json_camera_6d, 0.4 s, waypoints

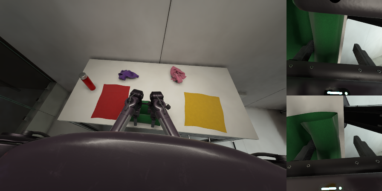R 70 183 728, -5 84 54, -10 53 -84, 90. L -50 173 732, -5 84 54, -10 53 -84, 92. Base. Head 5 60. Camera 1640, 0 -50 -87
{"right": {"position": [0.070, 0.183, 0.728], "rotation": [0.994, 0.097, -0.054, -0.098, 0.533, -0.841], "gripper": 0.090}, "left": {"position": [-0.050, 0.173, 0.732], "rotation": [0.994, 0.097, -0.057, -0.101, 0.530, -0.842], "gripper": 0.092}, "base": [0.000, 0.000, 0.000], "head": [0.088, 1.046]}

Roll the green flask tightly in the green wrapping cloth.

{"right": {"position": [0.070, 0.185, 0.726], "rotation": [0.994, 0.097, -0.055, -0.098, 0.531, -0.842], "gripper": 0.090}, "left": {"position": [-0.050, 0.173, 0.732], "rotation": [0.994, 0.098, -0.058, -0.101, 0.530, -0.842], "gripper": 0.092}, "base": [0.000, 0.000, 0.000], "head": [0.090, 1.045]}
